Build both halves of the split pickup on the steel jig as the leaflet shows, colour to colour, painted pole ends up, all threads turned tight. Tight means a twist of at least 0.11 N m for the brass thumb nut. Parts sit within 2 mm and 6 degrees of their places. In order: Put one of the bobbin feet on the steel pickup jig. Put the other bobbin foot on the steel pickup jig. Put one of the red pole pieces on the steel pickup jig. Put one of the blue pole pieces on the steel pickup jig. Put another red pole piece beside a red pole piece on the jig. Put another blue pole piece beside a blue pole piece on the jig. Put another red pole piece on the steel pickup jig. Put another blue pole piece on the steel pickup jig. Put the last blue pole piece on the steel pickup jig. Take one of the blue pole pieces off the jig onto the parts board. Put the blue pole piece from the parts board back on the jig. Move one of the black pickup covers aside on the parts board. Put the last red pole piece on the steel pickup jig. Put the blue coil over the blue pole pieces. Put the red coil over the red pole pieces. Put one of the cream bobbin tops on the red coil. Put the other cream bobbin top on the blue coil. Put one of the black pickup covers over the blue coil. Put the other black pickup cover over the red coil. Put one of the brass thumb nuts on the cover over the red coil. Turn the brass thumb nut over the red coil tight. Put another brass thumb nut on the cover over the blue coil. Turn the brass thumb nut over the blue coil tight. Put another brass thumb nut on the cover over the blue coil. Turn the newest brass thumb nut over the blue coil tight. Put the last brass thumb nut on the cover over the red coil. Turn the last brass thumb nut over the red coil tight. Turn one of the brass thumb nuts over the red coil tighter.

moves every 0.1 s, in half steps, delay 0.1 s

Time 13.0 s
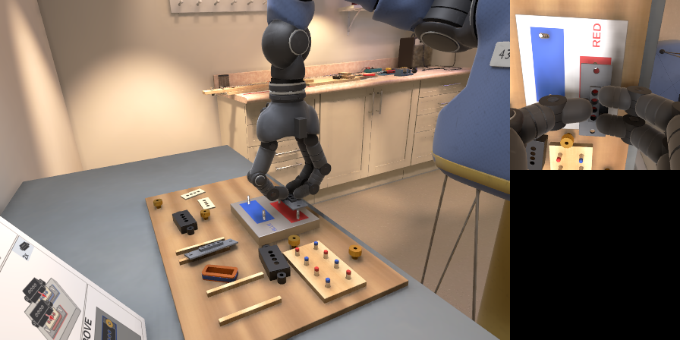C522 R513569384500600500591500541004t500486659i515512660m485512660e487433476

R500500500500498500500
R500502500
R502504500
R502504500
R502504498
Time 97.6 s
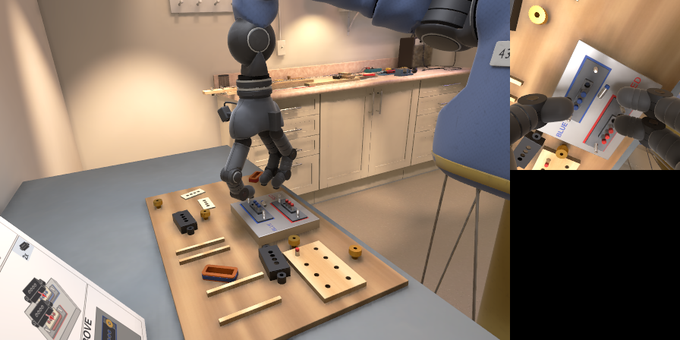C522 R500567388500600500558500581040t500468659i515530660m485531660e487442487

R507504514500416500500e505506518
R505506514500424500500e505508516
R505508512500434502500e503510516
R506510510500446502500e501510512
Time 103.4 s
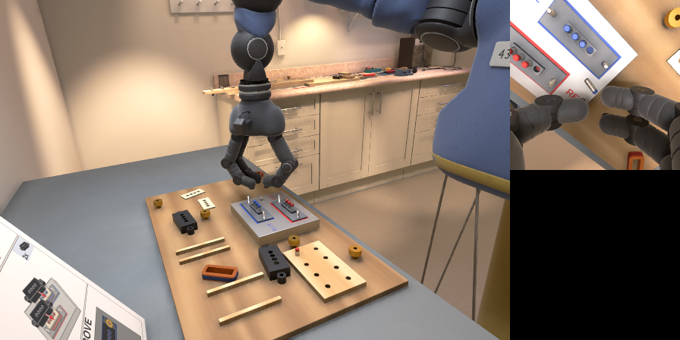C522 R499570401500600500408500539010t500482658i515514660m485515660e492443500

R504508500i500499500
Rt500502500m500499500
Ri500501500
hold
hold
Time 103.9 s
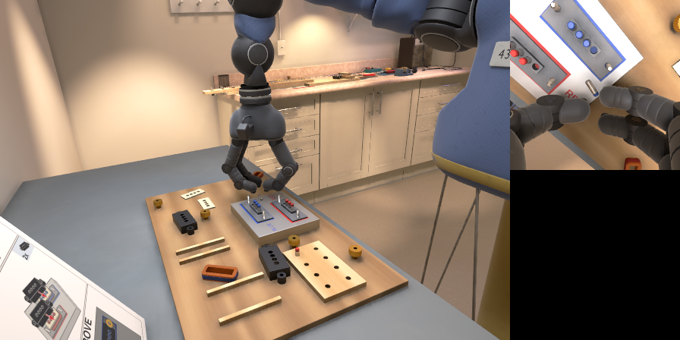C522 R500572401500600500407500536007t500484658i515514660m485514660e491445500

R502502498500496500500m500501500
R502508500500492500500
R502512500
R502510498
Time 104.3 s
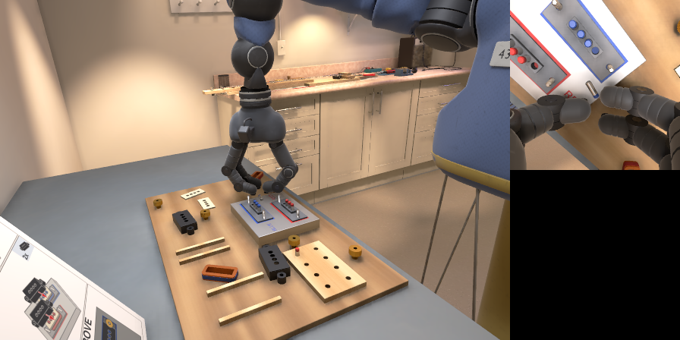C522 R500574401500600500406500533008t500484658i515514660m485515660e491445500

R502508498
R502504498
hold
hold
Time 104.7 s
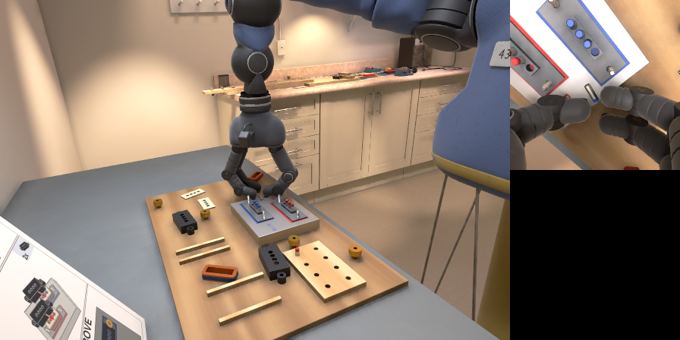C522 R499576401500600500406500533008t500484658i515514660m485515660e490447499

Rt500505500i500495500m500495500
hold
Ri500495500
Rt500504500i500496500m500495500
Rt500499500i500499500m500499500
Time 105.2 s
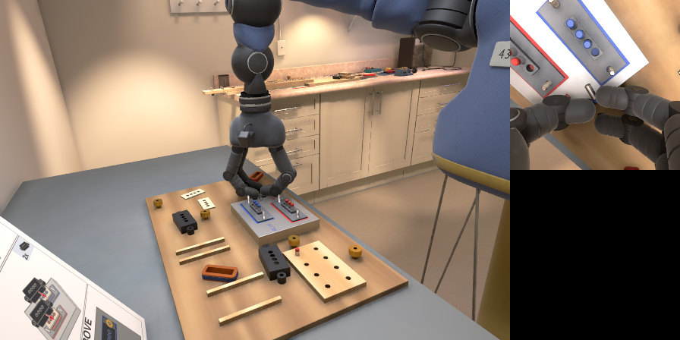C522 R499575401500600500406500533000t500489658i515509660m485510660e490447499

Rt500500499i500499499
Rt500501499i500498499m500499499
hold
Rm500499500
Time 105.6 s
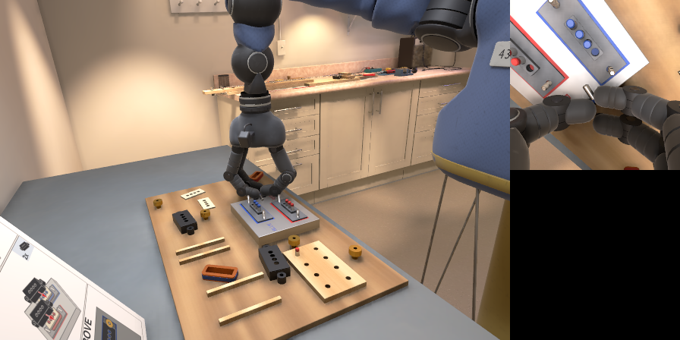C522 R499575401500600500406500533000t500490658i515508660m485509659e490447499

hold
R504492500
R504484500
R502478498e508488506
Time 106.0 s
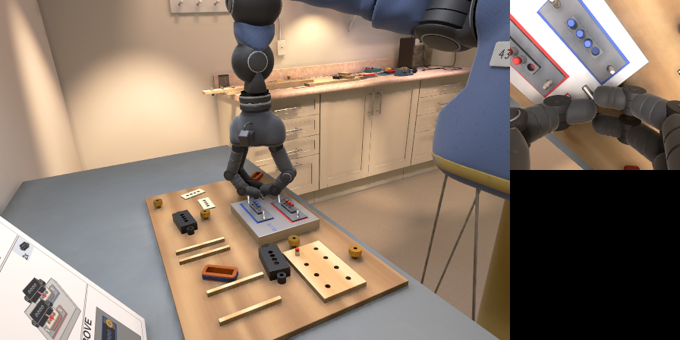C522 R500574401500600500406500533000t500490658i515508660m485508660e491446500

R506476492504502502500
R513474481508508502500
R520478467514514503500e477478427
R526482453520520503500e467478386
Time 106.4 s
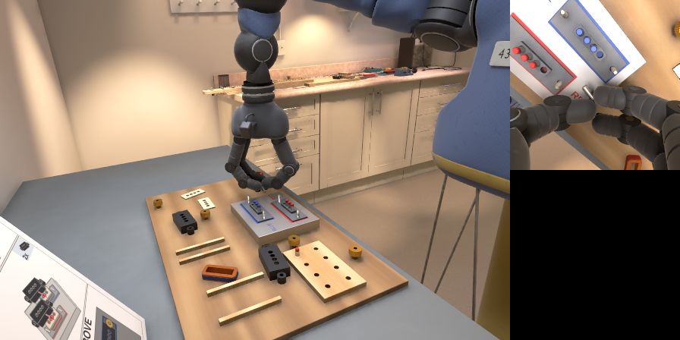C522 R501570399499600504407498537000t500490658i515508660m485508660e490442495

R531484443524524503500
R533488441526526503500
R533490441526526501500
R535492439528528499500
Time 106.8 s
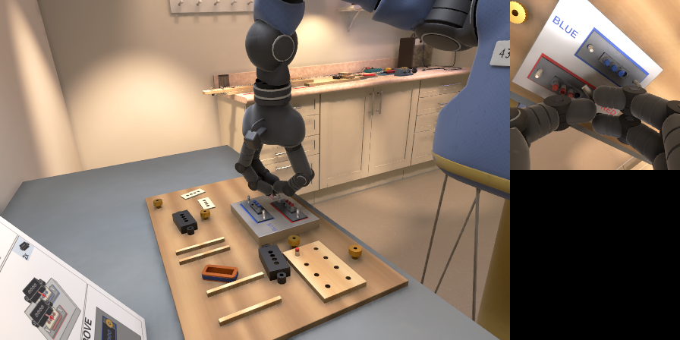C522 R507567387499598522415488552000t500490658i515508660m485508660e484435466

R537494438530530497500e495496350
R537496432530532495500e501506352
R539498426532534493500e505520354
R542500422535536490500e509530354
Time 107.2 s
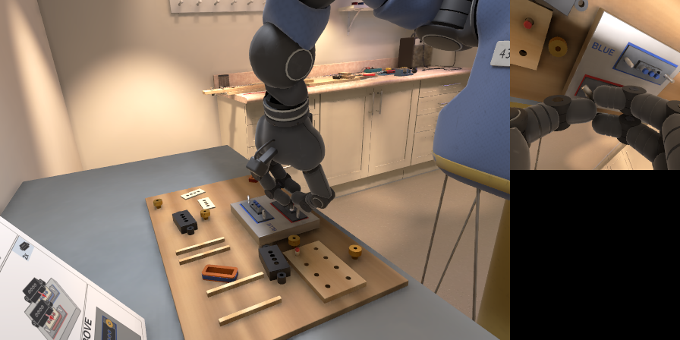C522 R515566373509590542429476566000t500490658i515508660m485508660e483434432

R542502420535536488500e521526355
R542506420533536485500e530520359
R541508424531536483500e542510366
R539508428529536483500e550506372
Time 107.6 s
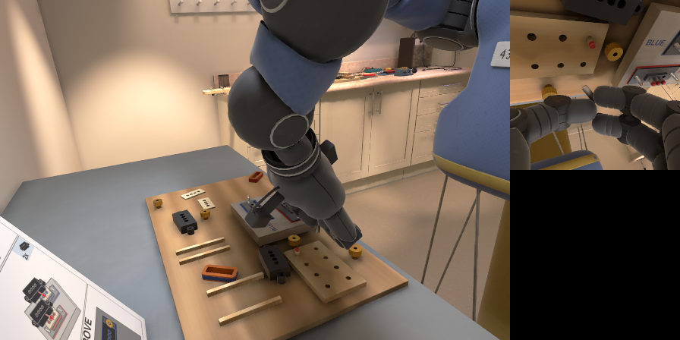C522 R524567356532575558446464576000t500490658i515507660m485508660e487439400

R533510437525530483500e549508390
R526512449519526485500e544508410
R520514463513520489500e535508436
R513516477506512492500e524508455
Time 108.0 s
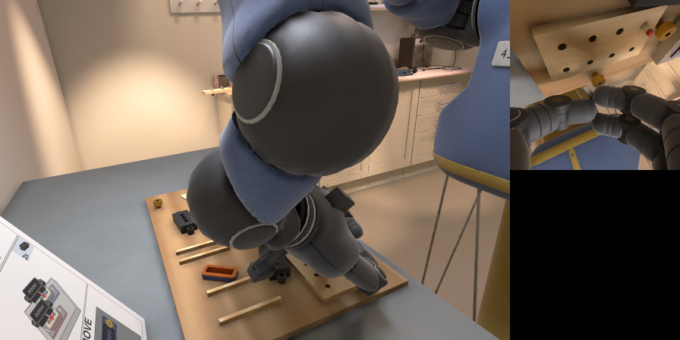C522 R531569344553559561458455579000t500490658i515507660m485508660e498440376

R508514490502506496500e515504473
R504510498e509500486
hold
R502500500
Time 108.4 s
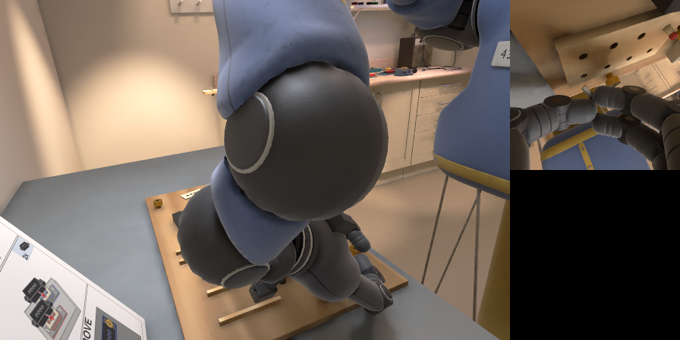C522 R533572341557556561460454579000t500490658i515507660m485508660e502440369

hold
hold
R500502502
R496508504
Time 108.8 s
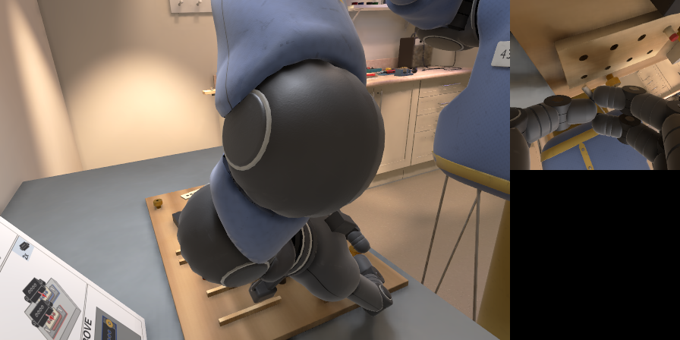C522 R532573341557556560460455580000t500490658i515507660m485508660e501440370

hold
R500504500
hold
R504502500
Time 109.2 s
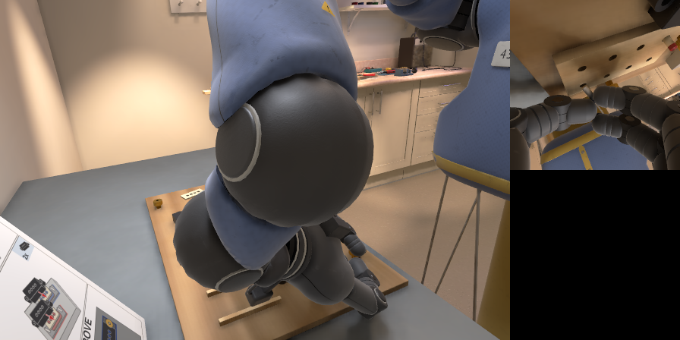C522 R531574342557556560460455580000t500490658i515507660m485508660e501441370

hold
R502502498
hold
hold
